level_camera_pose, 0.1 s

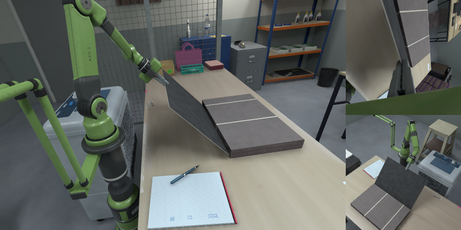R -52 332 859, 66 75 7, 74 -66 8, 1. Camera 609, -4 50 86, 100 9 0
R487583465566575507574434508001

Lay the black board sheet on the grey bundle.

R490573465572569508568427507000
